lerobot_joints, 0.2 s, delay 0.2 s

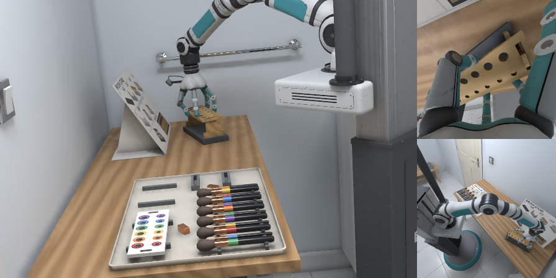R joints 0 58 65 -2 57 116, 737 -5 95, -1 -3 -100, -43 -90 3, 97, tips 0 -36 148, 112 -36 129, 38 54 147, -39 55 147, -110 -36 130. Torso joints 722. Base. Camera -885 1477 571, 70 -66 -26, -70 -71 -10
{"j1.pos": 0.0, "j2.pos": 58.4, "j3.pos": 65.5, "j4.pos": -1.7, "j5.pos": 56.8, "j6.pos": 116.5, "grip.pos": 61, "thumb_x.pos": 0.0, "thumb_y.pos": -36.0, "thumb_z.pos": 148.0, "index_x.pos": 111.8, "index_y.pos": -36.3, "index_z.pos": 129.4, "middle_x.pos": 38.3, "middle_y.pos": 54.1, "middle_z.pos": 147.0, "ring_x.pos": -39.0, "ring_y.pos": 54.5, "ring_z.pos": 147.0, "little_x.pos": -110.3, "little_y.pos": -35.8, "little_z.pos": 130.1, "t1.pos": 722.0, "forward.pos": 0.0, "left.pos": 0.0, "turn_left.pos": 0.0}

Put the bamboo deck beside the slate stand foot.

{"j1.pos": 0.0, "j2.pos": 59.2, "j3.pos": 65.3, "j4.pos": -1.7, "j5.pos": 56.2, "j6.pos": 116.5, "grip.pos": 52, "thumb_x.pos": 0.0, "thumb_y.pos": -16.0, "thumb_z.pos": 140.7, "index_x.pos": 111.6, "index_y.pos": -36.1, "index_z.pos": 129.1, "middle_x.pos": 29.9, "middle_y.pos": 37.7, "middle_z.pos": 146.9, "ring_x.pos": -31.3, "ring_y.pos": 38.3, "ring_z.pos": 146.9, "little_x.pos": -111.9, "little_y.pos": -36.0, "little_z.pos": 129.5, "t1.pos": 722.0, "forward.pos": 0.0, "left.pos": 0.0, "turn_left.pos": 0.0}
